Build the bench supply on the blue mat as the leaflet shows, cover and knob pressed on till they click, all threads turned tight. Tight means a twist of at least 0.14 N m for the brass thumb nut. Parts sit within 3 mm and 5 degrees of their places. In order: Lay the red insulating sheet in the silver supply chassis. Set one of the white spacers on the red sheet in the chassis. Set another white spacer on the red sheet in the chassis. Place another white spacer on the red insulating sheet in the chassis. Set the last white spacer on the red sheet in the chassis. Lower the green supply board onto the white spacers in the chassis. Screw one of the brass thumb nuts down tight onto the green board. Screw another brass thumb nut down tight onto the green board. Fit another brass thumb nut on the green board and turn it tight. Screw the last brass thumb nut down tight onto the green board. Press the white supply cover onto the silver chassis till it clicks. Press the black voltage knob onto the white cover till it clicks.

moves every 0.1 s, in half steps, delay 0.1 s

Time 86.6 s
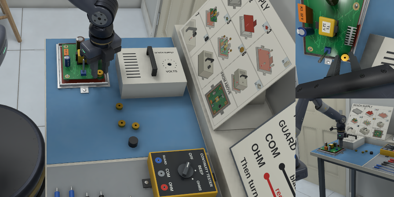C548 R491715460500600500572500569027e427602471

R498500499498380499500
R498500499501380498500
R498498499500382500500
R498498499500380500500
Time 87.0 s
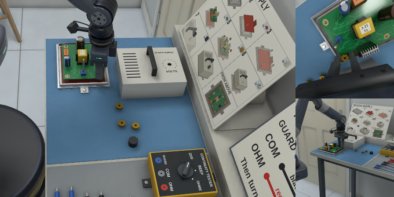C548 R491715460500600500491500600027e426602471

R500498500500378500500
R500500500500378500500
R498500499498380499500
R498498499499382497500
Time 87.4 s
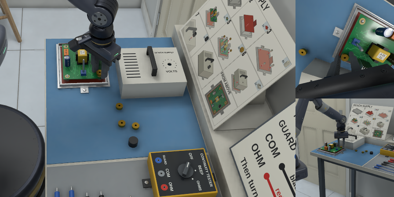C548 R491715460500600500416500555027e427602471

R498498499500380500500
R498498499500382500500
R498500499500380500500
R498500499500380500500
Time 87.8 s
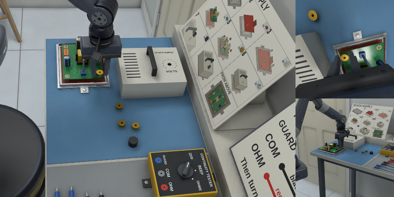C548 R491715460500600500405500468027e427602471

R500500500500382500500
R500498500501390498474
R498498499501430498500
R496498499500474500500
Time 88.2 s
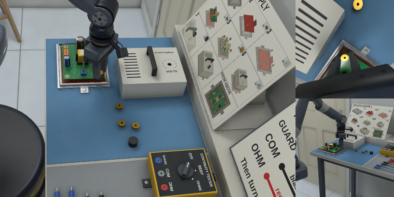C548 R492715460500600500459500409022e427602471

hold
hold
hold
R498500499500550500500
R498500499500600500500
